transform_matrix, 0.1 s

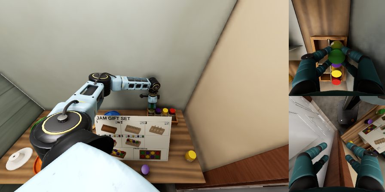R 261 -229 497, 0 0 -100, 0 100 0, 45, tips 19 -31 131, 19 30 131, -19 30 131, -19 -30 131. L 517 315 114, 0 0 -100, 79 61 0, 20, tips 19 18 130, 19 -19 131, -19 -19 130, -19 18 131. Base. Head 40 45. Camera 114 53 707, 54 45 -71, 64 -77 0
right matrix: -1.000 0.000 -0.002 0.261 0.000 1.000 0.001 -0.229 0.002 0.001 -1.000 0.497; gripper: 0.045; thumb: 0.019 -0.031 0.131; index: 0.019 0.030 0.131; middle: -0.019 0.030 0.131; ring: -0.019 -0.030 0.131
left matrix: -0.607 0.795 0.001 0.517 0.795 0.607 -0.002 0.315 -0.002 0.000 -1.000 0.114; gripper: 0.020; thumb: 0.019 0.018 0.130; index: 0.019 -0.019 0.131; middle: -0.019 -0.019 0.130; ring: -0.019 0.018 0.131
base: 0.000 0.000 0.000
head: 0.698 0.785

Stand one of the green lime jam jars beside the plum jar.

right matrix: -1.000 0.000 -0.001 0.261 0.000 1.000 0.001 -0.229 0.001 0.001 -1.000 0.497; index: 0.019 0.031 0.131; middle: -0.019 0.031 0.131; ring: -0.019 -0.031 0.131
left matrix: -0.607 0.795 0.004 0.517 0.795 0.607 -0.001 0.314 -0.003 0.002 -1.000 0.095; gripper: 0.006; thumb: 0.018 0.007 0.126; index: 0.019 -0.001 0.124; middle: -0.019 -0.001 0.123; ring: -0.019 0.000 0.123
